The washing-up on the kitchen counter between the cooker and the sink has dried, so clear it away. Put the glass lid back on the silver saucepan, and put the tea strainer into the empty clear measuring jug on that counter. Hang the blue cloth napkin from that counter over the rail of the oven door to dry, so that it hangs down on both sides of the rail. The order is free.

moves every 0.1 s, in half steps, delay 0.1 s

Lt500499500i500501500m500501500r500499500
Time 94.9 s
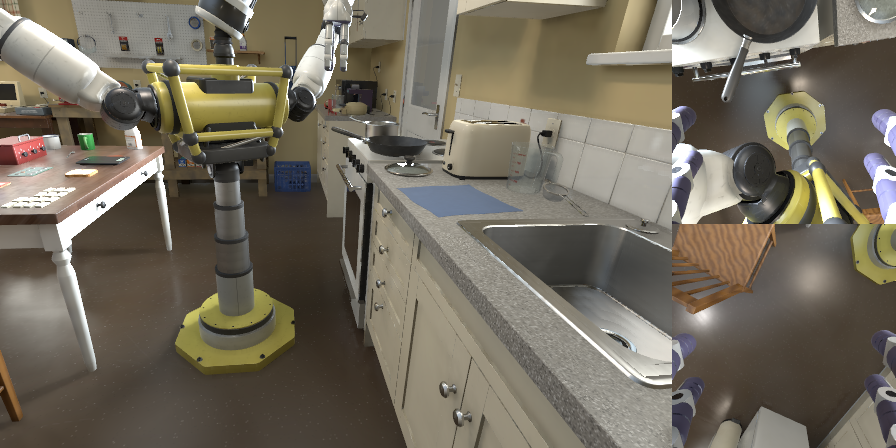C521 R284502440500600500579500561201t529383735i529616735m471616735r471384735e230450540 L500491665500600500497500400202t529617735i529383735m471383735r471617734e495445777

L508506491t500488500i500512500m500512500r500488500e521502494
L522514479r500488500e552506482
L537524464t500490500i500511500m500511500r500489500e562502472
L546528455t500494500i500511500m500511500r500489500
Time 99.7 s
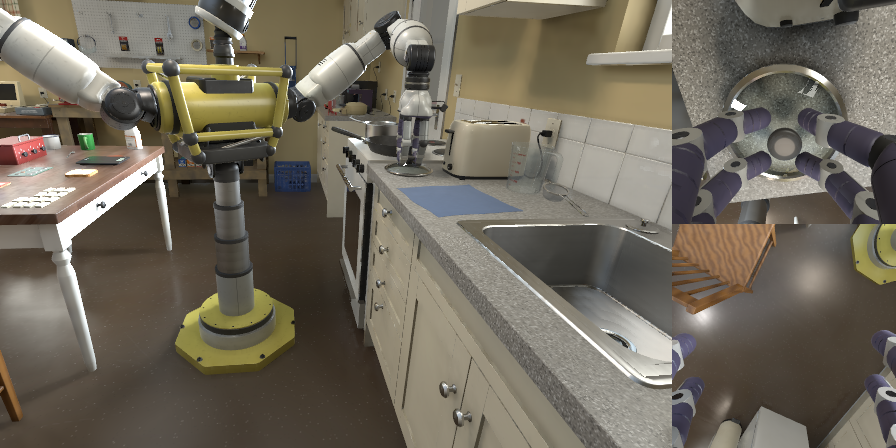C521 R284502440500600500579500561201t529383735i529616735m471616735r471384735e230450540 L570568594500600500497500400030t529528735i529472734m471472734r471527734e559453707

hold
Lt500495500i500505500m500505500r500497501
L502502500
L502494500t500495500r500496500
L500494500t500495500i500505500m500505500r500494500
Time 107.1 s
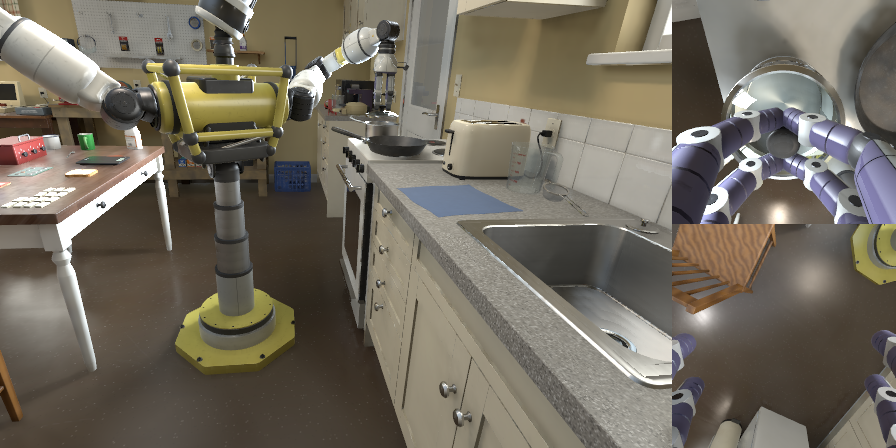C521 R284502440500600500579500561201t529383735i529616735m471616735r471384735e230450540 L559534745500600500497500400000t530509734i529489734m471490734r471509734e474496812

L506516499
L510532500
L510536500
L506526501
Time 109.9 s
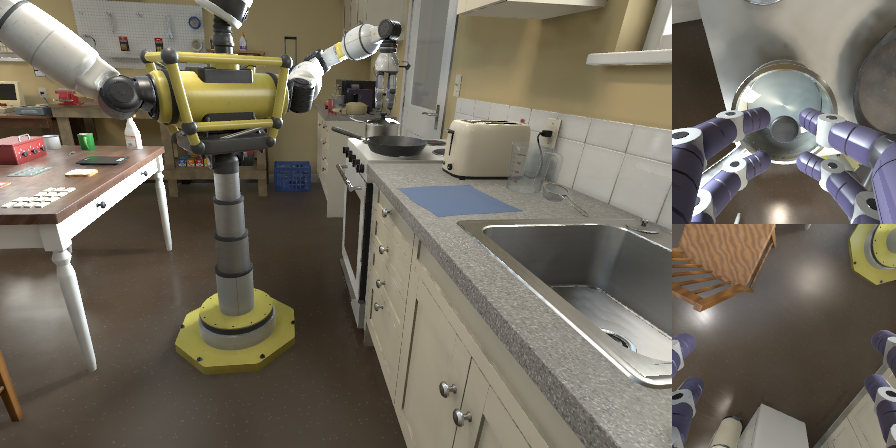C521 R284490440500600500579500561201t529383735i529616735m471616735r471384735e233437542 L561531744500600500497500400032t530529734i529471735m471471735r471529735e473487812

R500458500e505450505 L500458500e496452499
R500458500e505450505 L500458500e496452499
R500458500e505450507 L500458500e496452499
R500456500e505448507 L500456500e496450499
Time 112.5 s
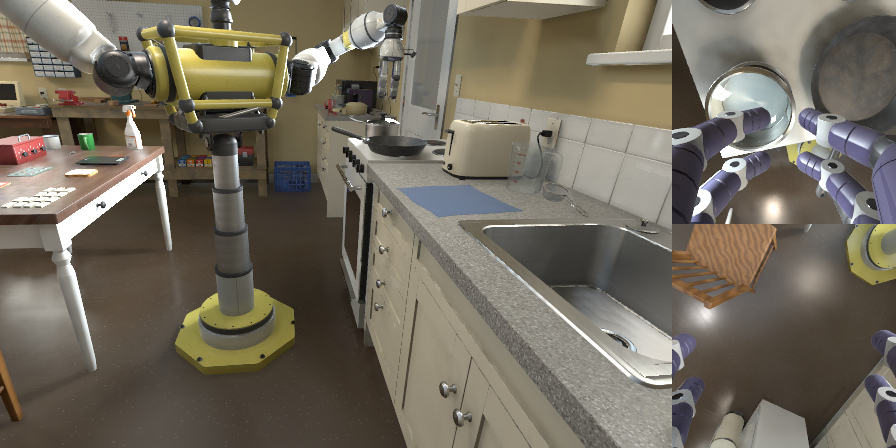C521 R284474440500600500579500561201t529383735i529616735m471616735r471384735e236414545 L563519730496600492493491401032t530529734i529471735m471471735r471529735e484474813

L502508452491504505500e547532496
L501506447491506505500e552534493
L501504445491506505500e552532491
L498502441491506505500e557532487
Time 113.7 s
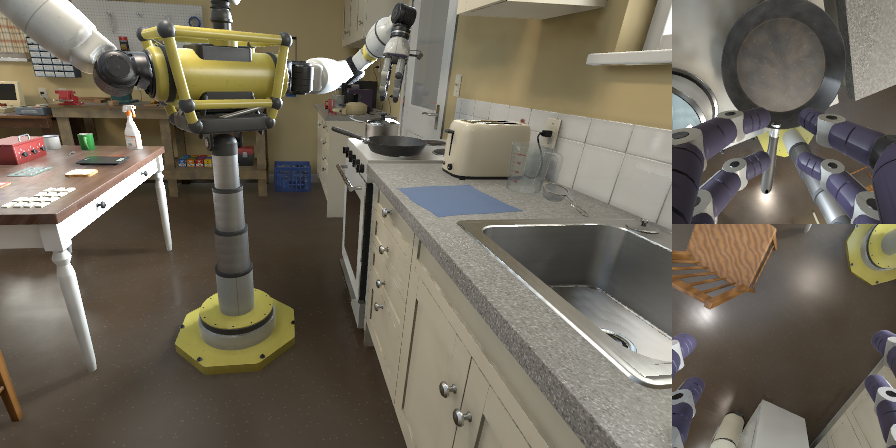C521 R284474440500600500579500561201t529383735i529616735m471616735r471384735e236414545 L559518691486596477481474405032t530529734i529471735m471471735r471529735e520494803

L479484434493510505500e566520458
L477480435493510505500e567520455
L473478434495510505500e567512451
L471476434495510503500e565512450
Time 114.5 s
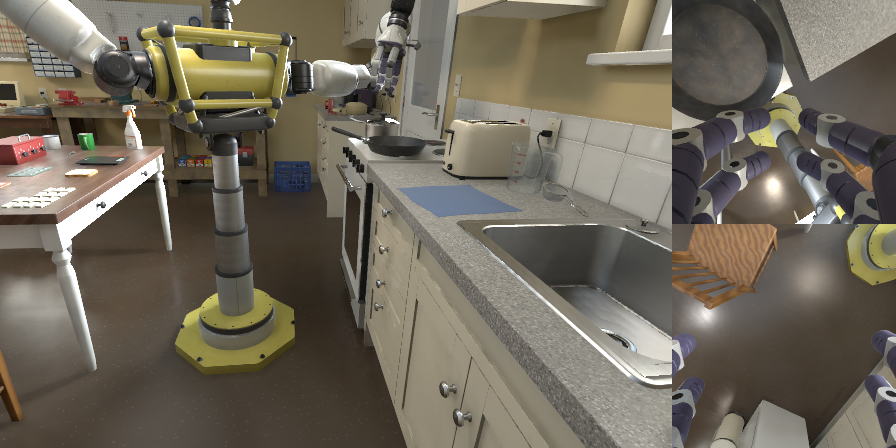C521 R284474440500600500579500561201t529383735i529616735m471616735r471384735e236414545 L548509664480594474469468410032t530529734i529471735m471471735r471529735e549500781

L460470449500510502500
L462472449500510502500
L475484443500510498500
L498500431501508496500
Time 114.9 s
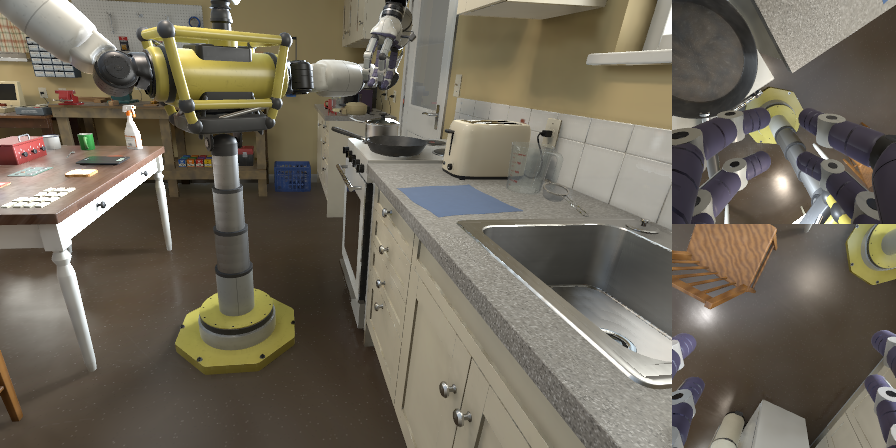C521 R284474440500600500579500561201t529383735i529616735m471616735r471384735e236414545 L540503653479595476462469413032t530529734i529471735m471471735r471529735e561498767

L518514418501506496500e540482430
L530524410501506494500e541484428
L530528408501506492500e537482427
L525532411500506490500
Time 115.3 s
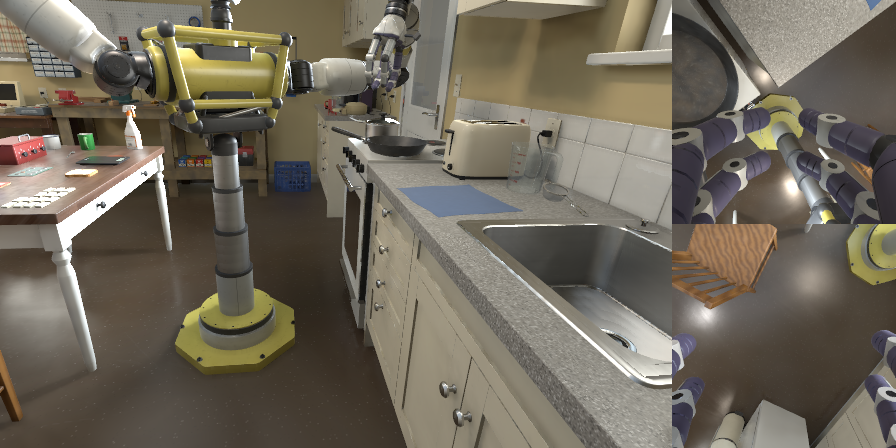C521 R284474440499600500579500561201t529383735i529616735m471616735r471384735e236414545 L543506636482596480456473414032t530529734i529471735m471471735r471529735e572494750

L523530411498504487500
L521532410498504487500e526490431
L517534412498504486500e523490435
L514534415498506486500e519488434
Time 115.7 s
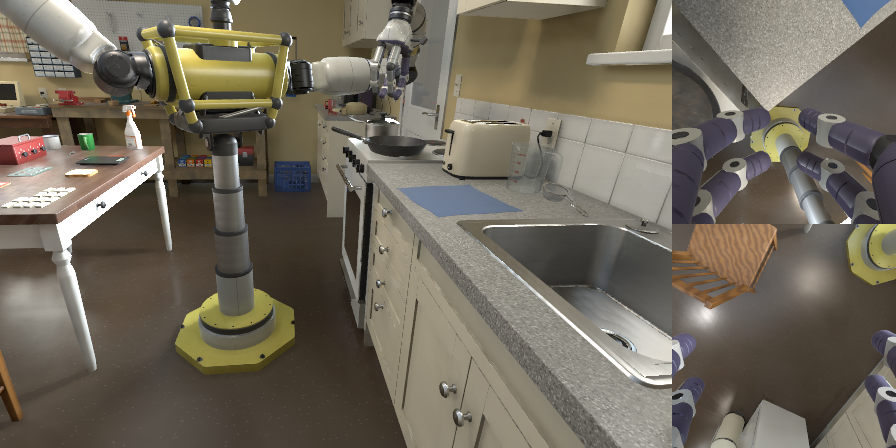C521 R284474440500600500579500561201t529383735i529616735m471616735r471384735e236414545 L548513617488598482451479416032t530529734i529471735m471471735r471529735e579491733

L510532418498506486500
L509534422498506487500
L507534422496506487500
L505534424496506487500e510496443
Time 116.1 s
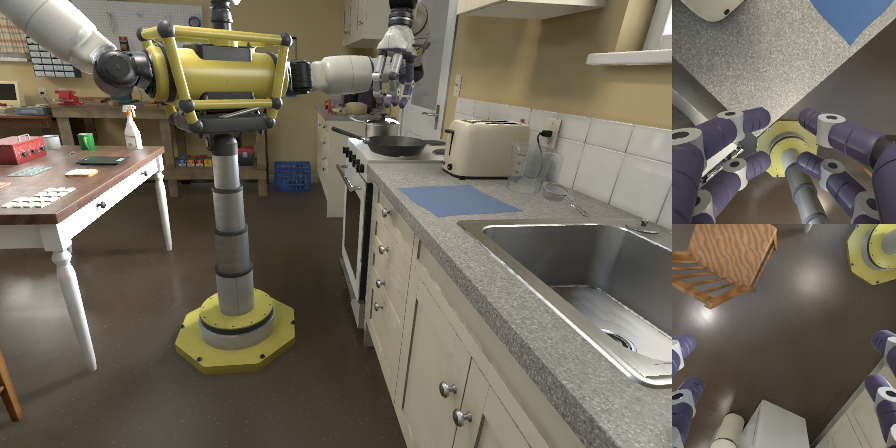C521 R284474440500600500579500561201t529383735i529616735m471616735r471384735e236414545 L551520600495599484445484418032t530529734i529471735m471471735r471529735e583489717

L500532427496506487500e507492444
L500530431498506487500e507494446
L499530435498506487500e505496446
L498530439496506487500
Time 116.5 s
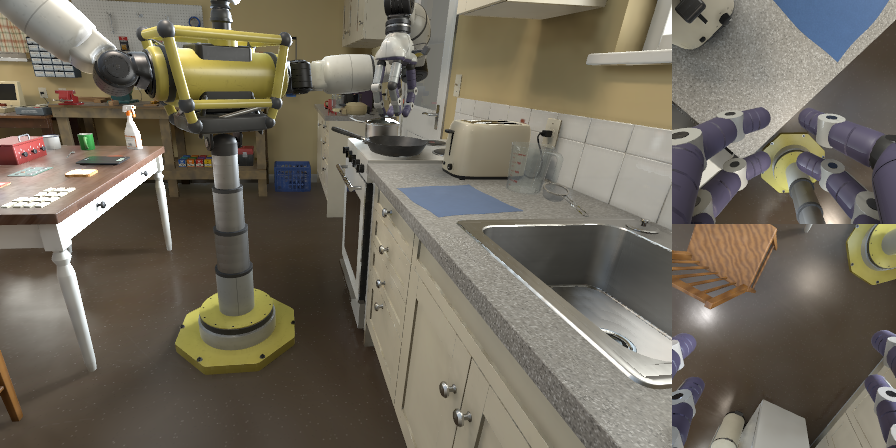C521 R284474440500600500579500561201t529383735i529616735m471616735r471384735e236414545 L551526585502599485440489421032t530529734i529471735m471471735r471529735e585488702

L496528442496506489500
L495526446498506489500
L494526450498506489500
L494524454497506491500e499498461
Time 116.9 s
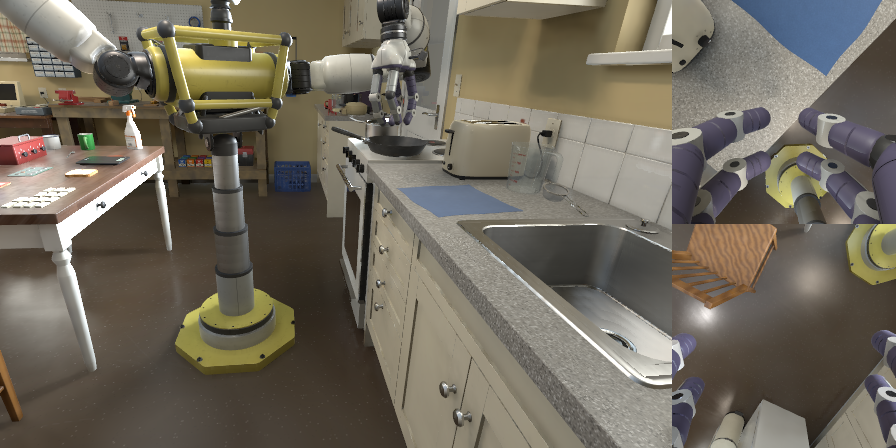C521 R284474440500600500579500561201t529383735i529616735m471616735r471384735e236414545 L550532572509598485436494423032t530529734i529471735m471471735r471529735e586488690

L495520459497506491500e499498469
L496518463497506493500e498498473
L496518467497504493500
L495516471497504493500
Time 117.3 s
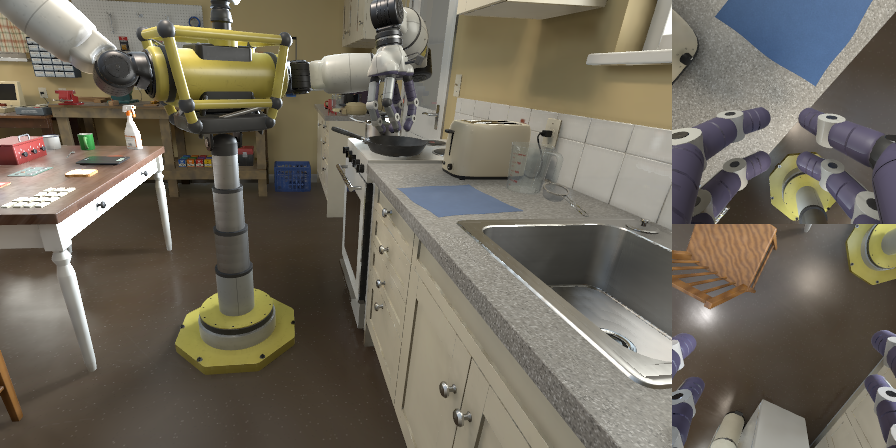C521 R284474440500600500579500561201t529383735i529616735m471616735r471384735e236414545 L549536563514598484433497426032t530529734i529471735m471471735r471529735e585487681

L494516475497504493500
L496512477
L497510481498502498500
L496506485498502498500
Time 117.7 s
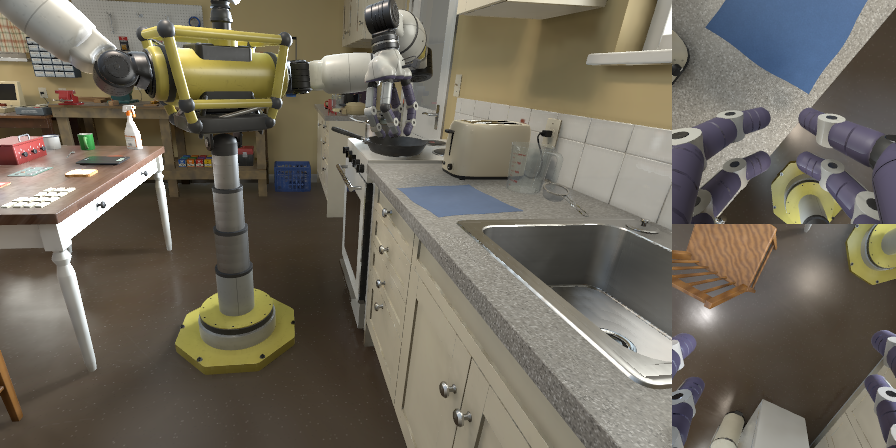C521 R284474440500600500579500561201t529383735i529616735m471616735r471384735e236414545 L548539558517597483431499427032t530529734i529471735m471471735r471529735e585487675

L496506489498502498500
L497502493498502498500
L500502498
hold
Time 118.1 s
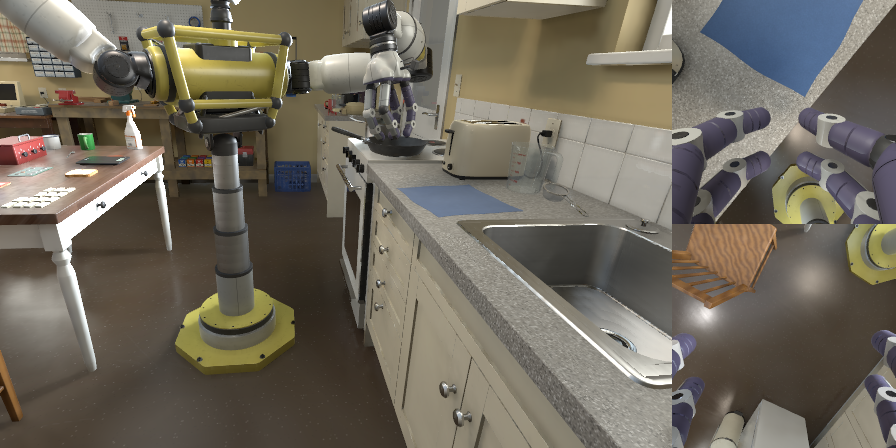C521 R284474440500600500579500561201t529383735i529616735m471616735r471384735e235414545 L547540556519597482430500428032t530529734i529471735m471471735r471529735e585487673

hold
hold
L516500489498498498500
L535502475497496493500
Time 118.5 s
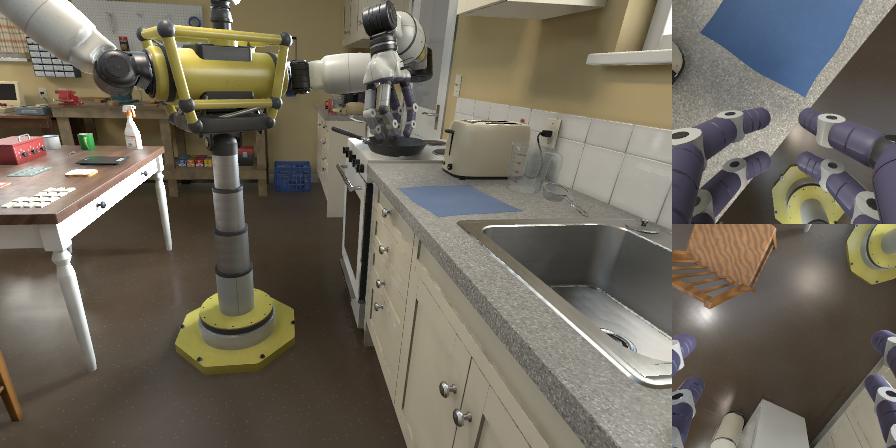C521 R284474440500600500579500561201t529383735i529616735m471616735r471384735e235414545 L548540556519597482430500428032t530529734i529471735m471471735r471529735e585488673

L556506459495492491500e498498487
L570508447492490488500e498498487
L583506441490490486500
L585506439489490484500
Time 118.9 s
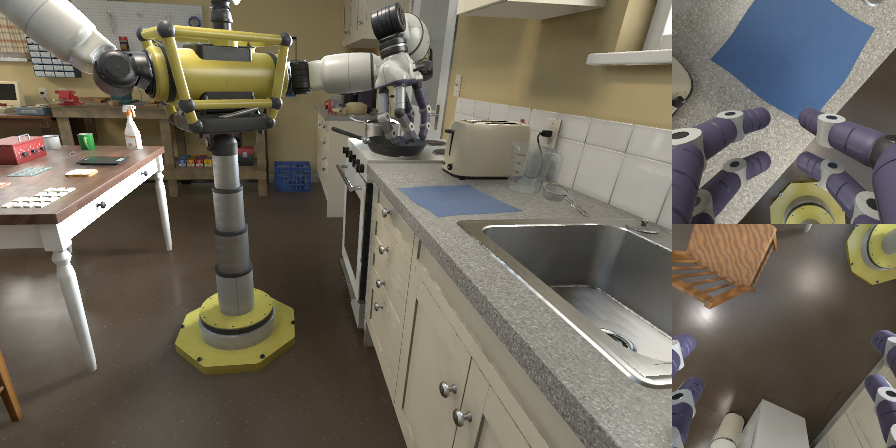C521 R284474440500600500579500561201t529383735i529616735m471616735r471384735e236414545 L561541546526595480435502424032t530529734i529471735m471471735r471529735e584487670

L588508438489488484500
L588506436487488484500
L588506434487488482500
L588508438487490482500
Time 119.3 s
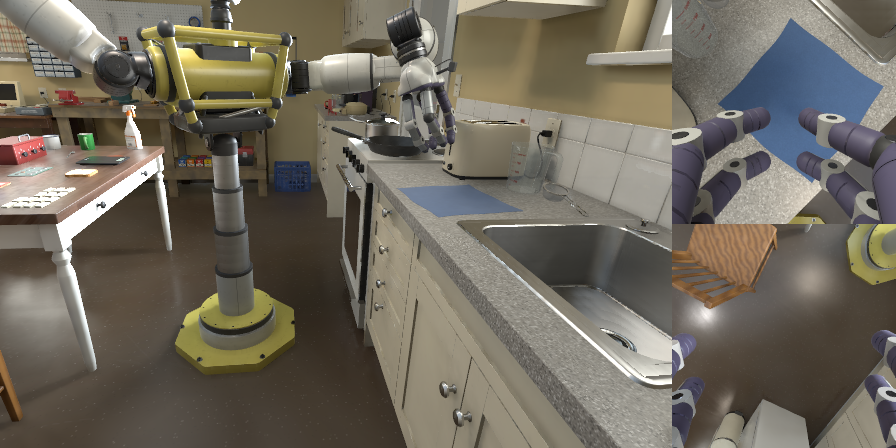C521 R284474440500600500579500561201t529383735i529616735m471616735r471384735e236414545 L580542533536590477441503419032t530529734i529471735m471471735r471529735e583489664

L586508436487490482500e494504475
L588508436487488482500
L588506436487488482500
L588508436487490482500
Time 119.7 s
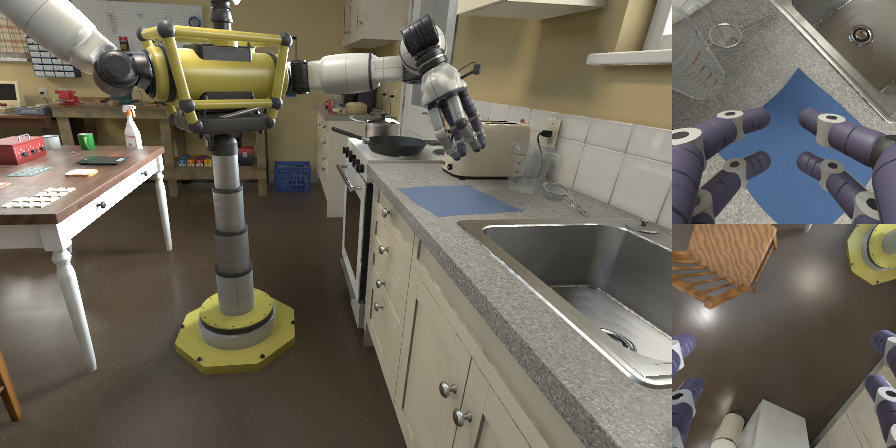C521 R284474440500600500579500561201t529383735i529616735m471616735r471384735e236414545 L599544520547585475449503414032t530529734i529471735m471471735r471529735e581490656

L588508436487490480500
L590508434485490479500
L586506436485490481500
L586508436487490482500
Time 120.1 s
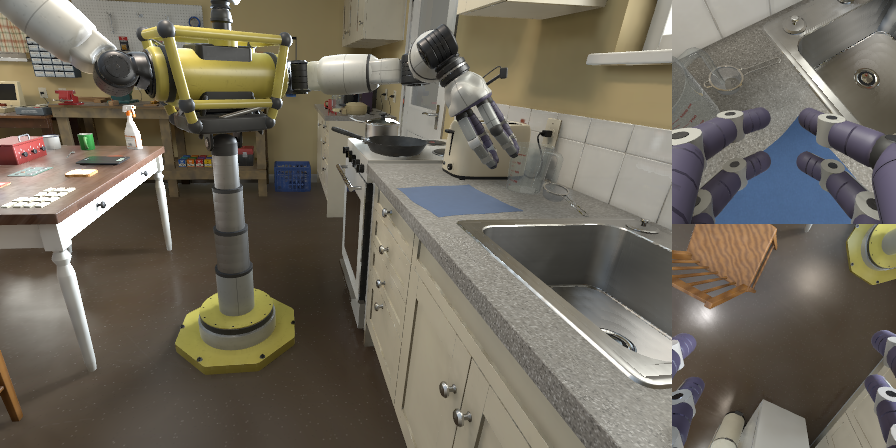C521 R284474440500600500579500561201t529383735i529616735m471616735r471384735e236414545 L618545506558577474456502410032t530529734i529471735m471471735r471529735e578492646

L586508436487490480500
L588510434487490480500
L588508438487490480500
L589510440487490480500
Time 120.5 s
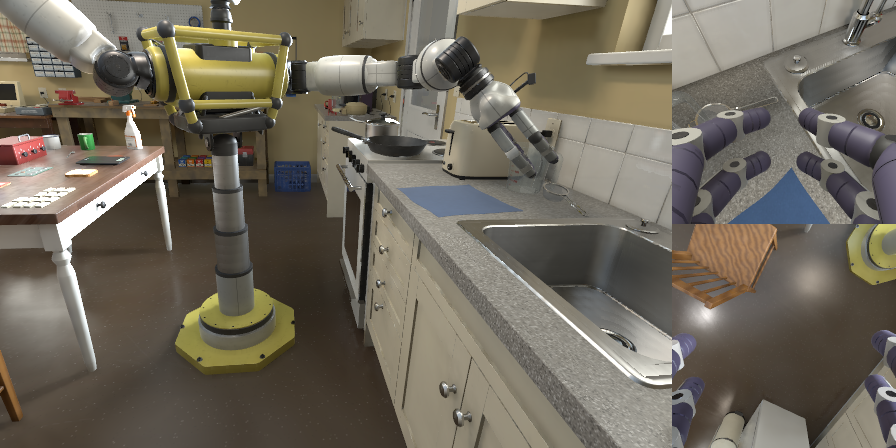C521 R284474440500600500579500561201t529383735i529616735m471616735r471384735e236414545 L637547493568569475464501407032t530529734i529471735m471471735r471529735e573495633

L586512450487492482500
L586514462489492484500
L581512475492496486500
L574514482
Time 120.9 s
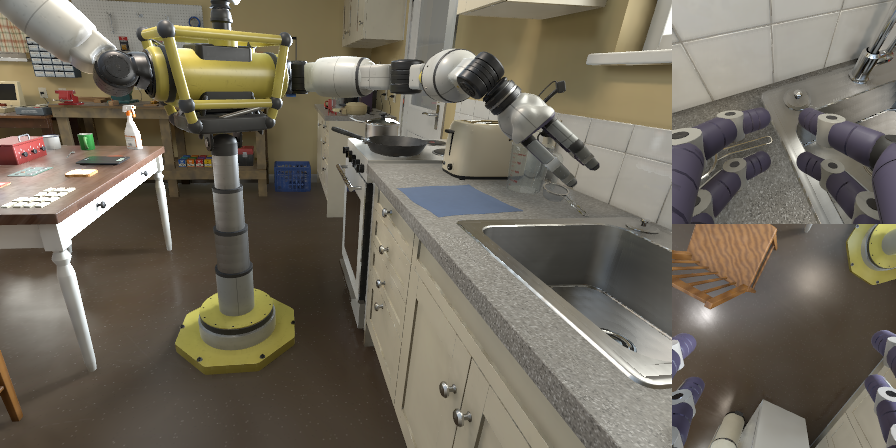C521 R284474440500600500579500561201t529383735i529616735m471616735r471384735e236414545 L656549483575562476471498404032t530529734i529471735m471471735r471529735e565499619

L573514488
L570514494
L561514500
L542510501
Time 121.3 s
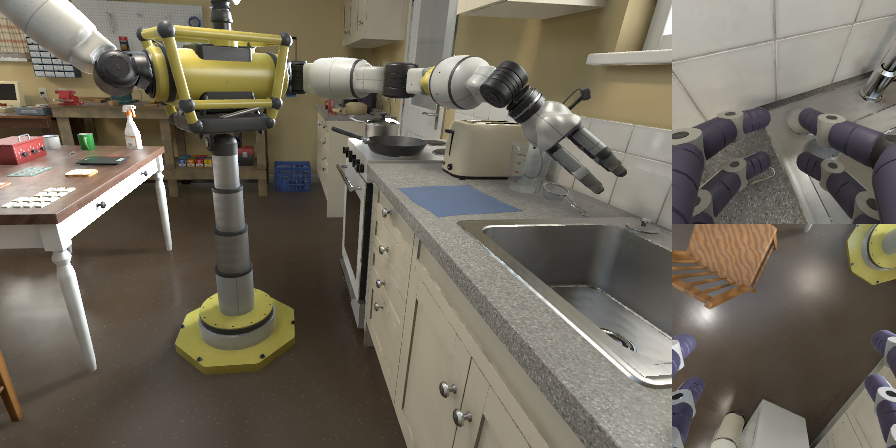C521 R284474440500600500579500561201t529383735i529616735m471616735r471384735e236414545 L671552481576560476471498404032t530529734i529471735m471471735r471529735e558502609

L522506500
hold
L500500498498500498500
L500500500
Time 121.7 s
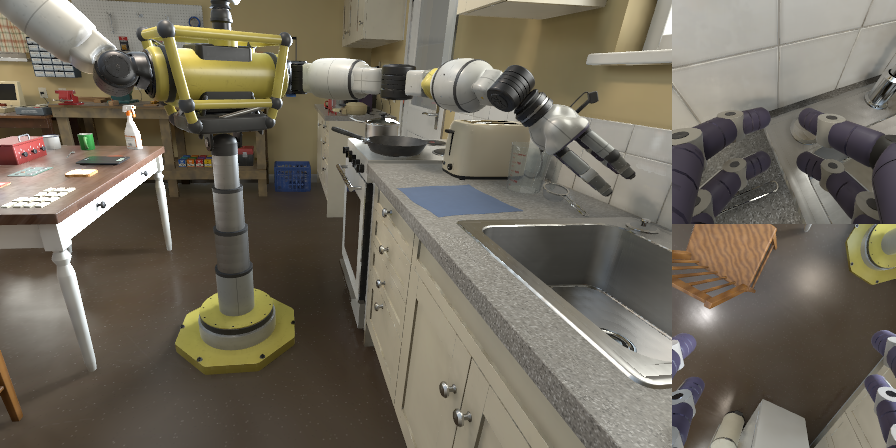C521 R284474440500600500579500561201t529383735i529616735m471616735r471384735e236414545 L675553481577559475471498404032t530529734i529471735m471471735r471529735e555503607

L500504502
L501520506500502500500
L504540513500504500500
L505556519500506500500
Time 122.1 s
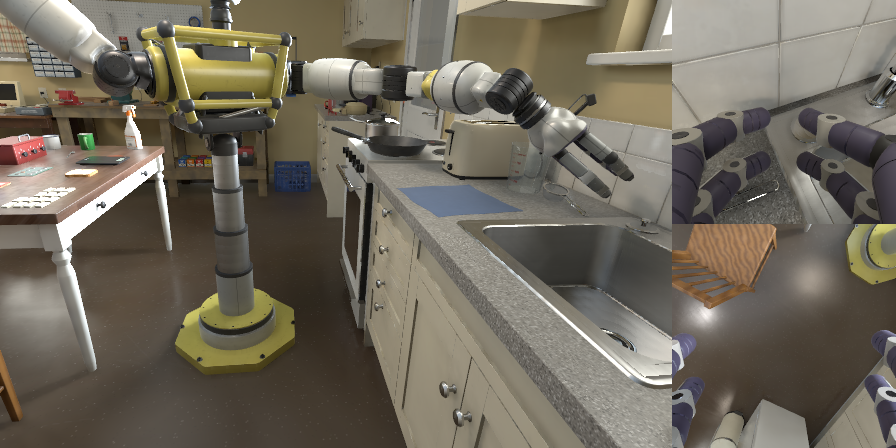C521 R284474440500600500579500561201t529383735i529616735m471616735r471384735e235414545 L675556482577559475470498405032t530529734i529471735m471471735r471529735e557504608

L505562519
L502556513
L499544504
L498522500500502500500
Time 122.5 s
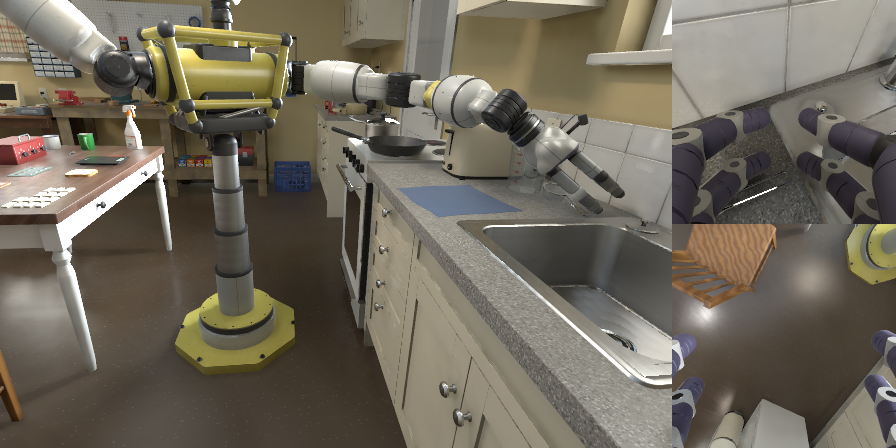C521 R284474440500600500579500561201t529383735i529616735m471616735r471384735e235414545 L676567485576558473468497405032t530529734i529471735m471471735r471529735e562510615

L496508501
L484500497500498502500
L466500494500494502500
L454500494500490500500
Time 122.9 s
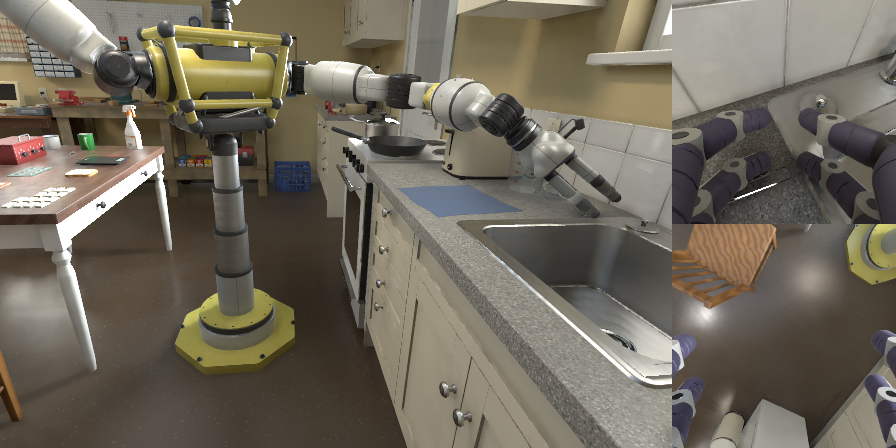C521 R284474440500600500579500561201t529383735i529616735m471616735r471384735e235414545 L674569485576559473469497405032t530529734i529471735m471471735r471529735e562511616

L453498500500486500500
L454500506502484502500
L455500513502484500500
L458500519502484500500
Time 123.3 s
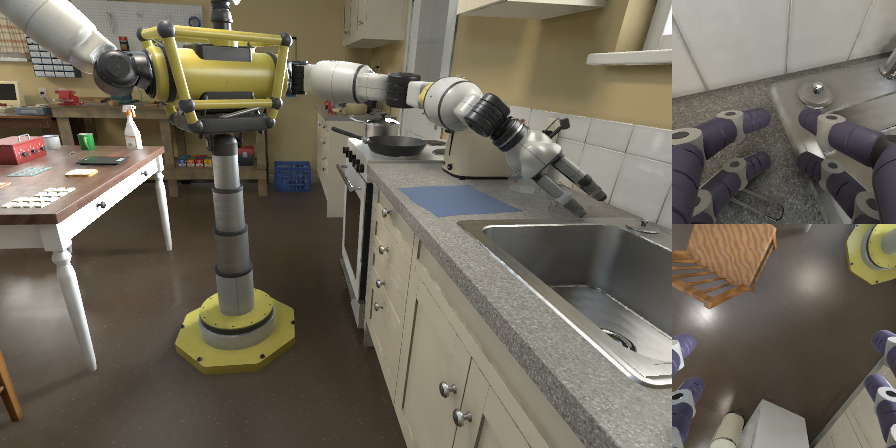C521 R284474440500600500579500561201t529383735i529616735m471616735r471384735e235414545 L664569486579558480477497403032t530529734i529471735m471471735r471529735e562510615

L461500526502484502500
L468498531502484502500
L474498536502484500500
L480500535502484500500
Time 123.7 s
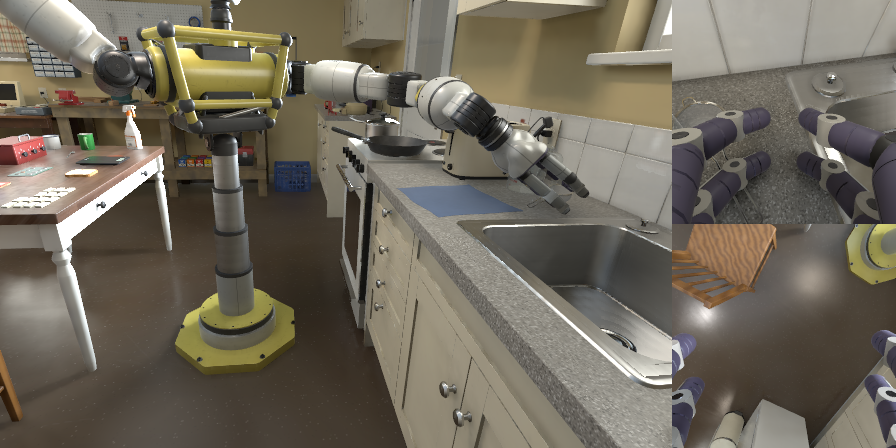C521 R284474440500600500579500561201t529383735i529616735m471616735r471384735e235414545 L656569492580558488488496401032t530529734i529471735m471471735r471529735e563510616

L486500532502486502500
L493500519
L497496508
L500482502
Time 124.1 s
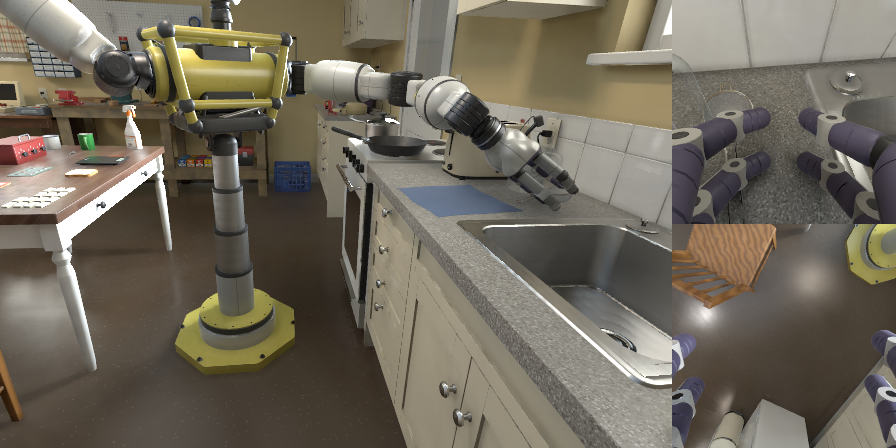C521 R284474440500600500579500561201t529383735i529616735m471616735r471384735e235414545 L654569498581559493494497400032t530529734i529471735m471471735r471529735e564509619

L500466500502498500500
L495460507503492496500
L489466514503486494500
L484482522504478490500
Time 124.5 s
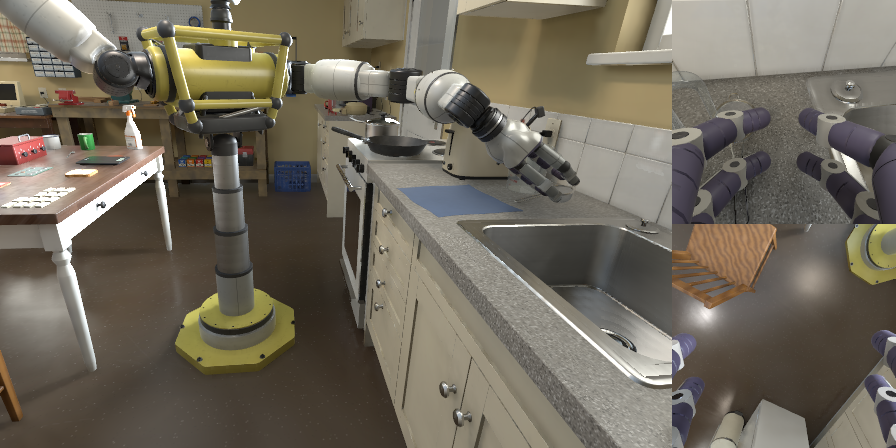C521 R284474440500600500579500561201t529383735i529616735m471616735r471384735e236414545 L653562499582558497498498400032t530529734i529471735m471471735r471529735e564506618

L483492528504470487500
Re500500500 L479498531505468485500e455496442
L479498531507468485500e450492439
L481496529506470487500e447496440
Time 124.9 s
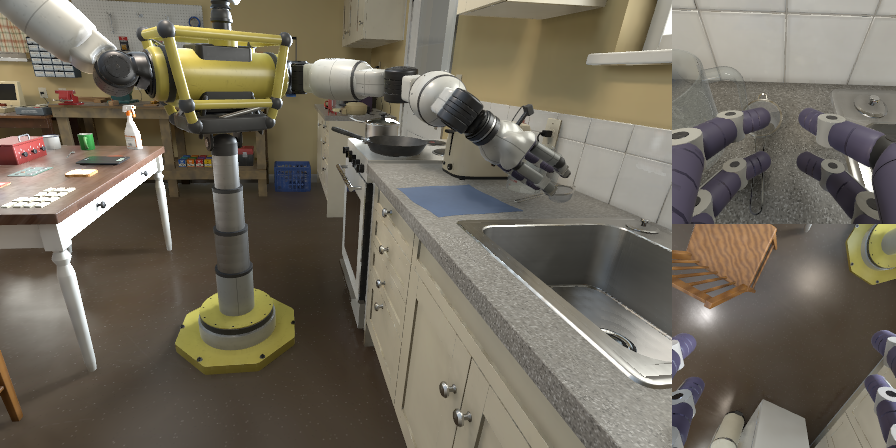C521 R284474440500600500579500561201t529383735i529616735m471616735r471384735e236414545 L649560505585550514517499401032t530529734i529471735m471471735r471529735e558506610

L481498525504472489500e447502442
L487498518504478490500e453502453
L489500514503486494500e465504466
Re498502500 L495498507503492496500e481502481
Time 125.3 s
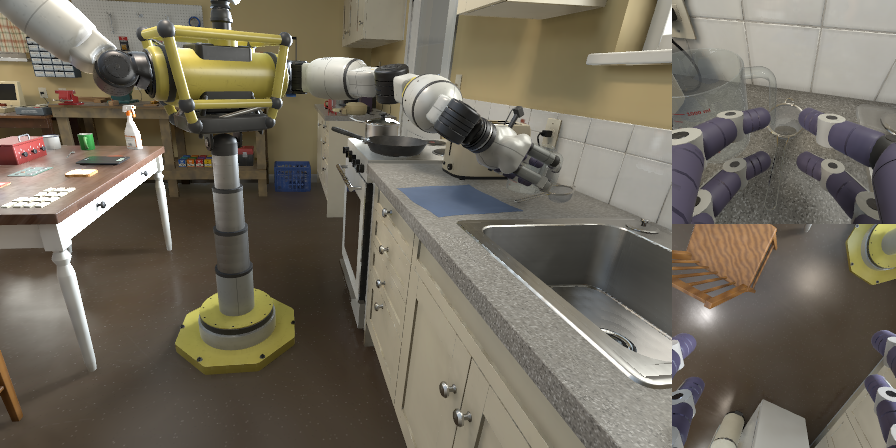C521 R284474440500600500579500561201t529383735i529616735m471616735r471384735e236414545 L646559511585543529533499406032t530529734i529471735m471471735r471529735e549505600

hold
hold
hold
hold
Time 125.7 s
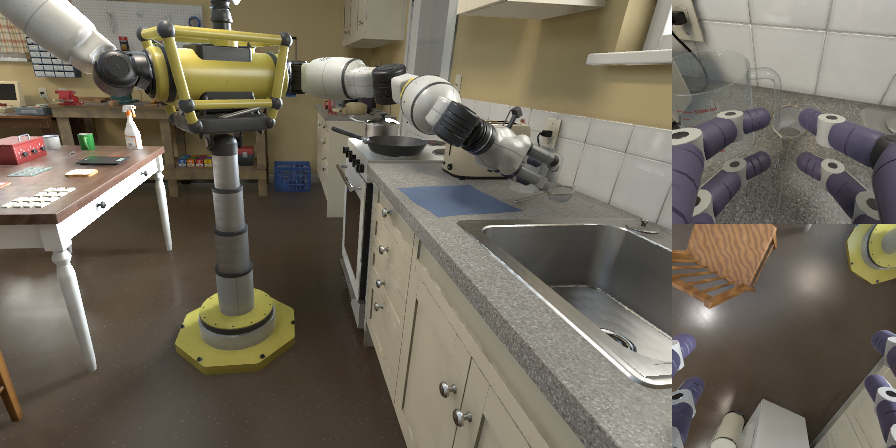C521 R284474440500600500579500561201t529383735i529616735m471616735r471384735e235414545 L646559511585542532535500406032t530529734i529471735m471471735r471529735e547505598

L500502502
L502504500
L502504502
hold
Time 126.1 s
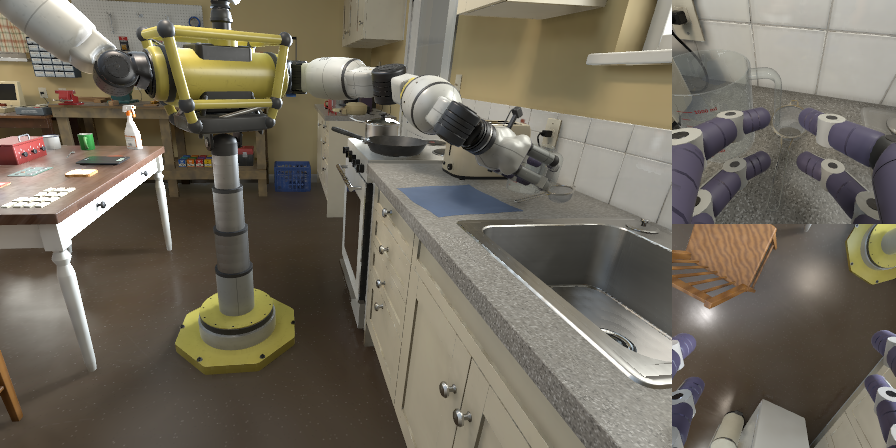C521 R284474440500600500579500561201t529383735i529616735m471616735r471384735e235414545 L646559512585542532535500406032t530529734i529471735m471471735r471529735e547505598

hold
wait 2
L504506503500508502500
L505512507499516504500
L510518514499522504500
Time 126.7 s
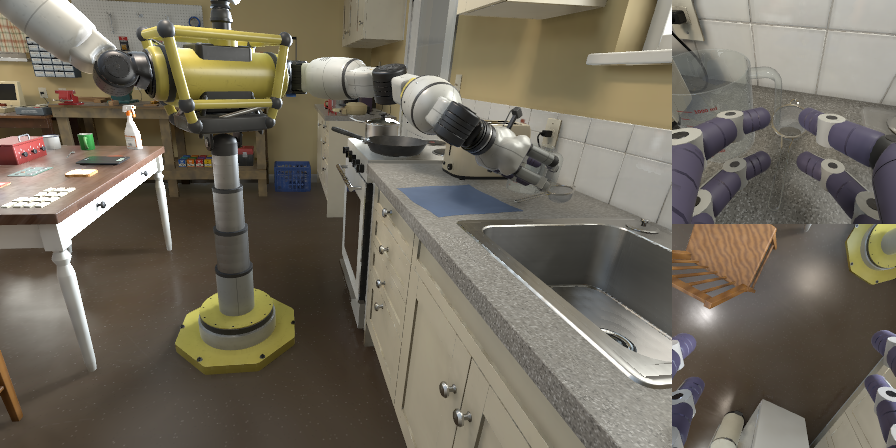C521 R284474440500600500579500561201t529383735i529616735m471616735r471384735e235414545 L646560511585542530533500406032t530529734i529471735m471471735r471529735e549505600

L510524514499526506500
L507532509499520506500
L503538505499510504500
L500540500
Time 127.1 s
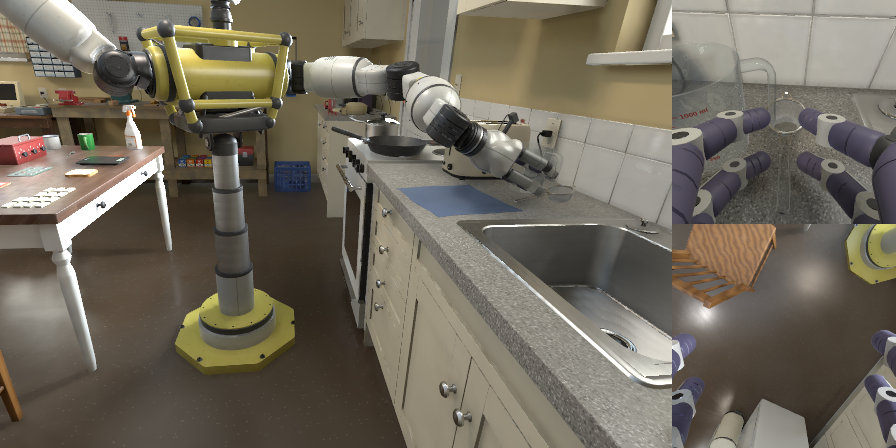C521 R284474440500600500579500561201t529383735i529616735m471616735r471384735e235414545 L648565514588544516518500402032t530529734i529471735m471471735r471529735e562502615

L500530500
L500514500
L500508500
hold
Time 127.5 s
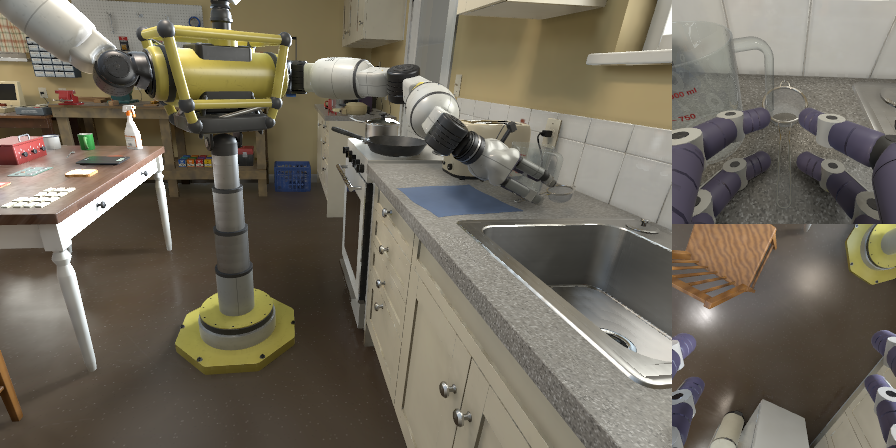C521 R284474440500600500579500561201t529383735i529616735m471616735r471384735e235414545 L648570513588545515517500401032t530529734i529471735m471471734r471529734e562505615

L500508500
Lt500495500i500505500m500505500r500495500
L500506500
L500504500t500495500i500505500
Lt500496500i500505500m500506500r500494500
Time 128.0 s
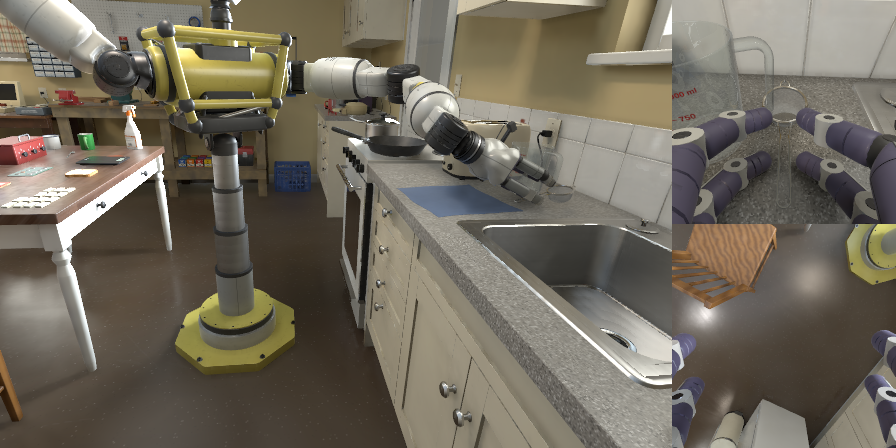C521 R284474440500600500579500561201t529383735i529616735m471616735r471384735e235414545 L648570513588545515517500401025t530525734i529475735m471473735r471527735e562505615

Lt500496500i500505500m500505500r500494500
Lt500496500i500505500m500505500r500494499
Lt500496500i500505500m500506500r500493499
Lt500496500i500505500m500505500r500493499
